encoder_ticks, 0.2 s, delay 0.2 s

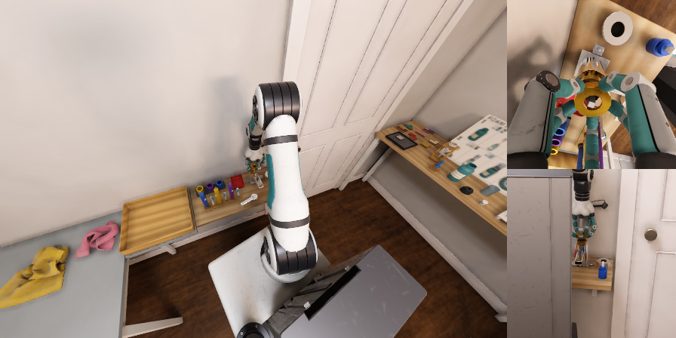R joints 22 37 104 0 39 -159, 550 -198 142, 0 0 -100, -73 69 0, 43, tips 0 -28 145, 28 -10 146, 19 25 146, -17 25 145, -27 -9 145. Torso joints 759. Camera 8 145 900, 53 -33 -78, -53 -85 0
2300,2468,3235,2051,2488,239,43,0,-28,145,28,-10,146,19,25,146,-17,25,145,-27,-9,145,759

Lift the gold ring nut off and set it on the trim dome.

2317,2423,3234,2050,2532,316,28,0,-3,131,-7,6,120,-4,-8,120,4,-8,119,7,6,121,759
